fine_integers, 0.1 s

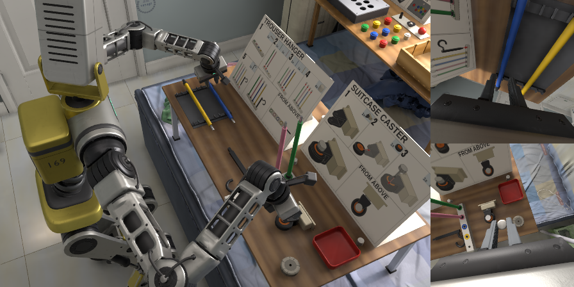R 444 -433 525, 47 -3 -88, -7 -100 0, 19. L 518 254 375, 18 32 -93, -98 0 -19, 27. Base. Camera 30 -881 1455, 26 60 -76, 91 -40 0
44367,-43292,52533,30299,-1140,7567,1891,51783,25397,37522,-19963,19288,1409,2671,0,0,0

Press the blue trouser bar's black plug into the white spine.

44361,-43295,52541,30300,-1126,7580,27,51805,25364,37185,-19971,19281,1400,2671,-3,1,2
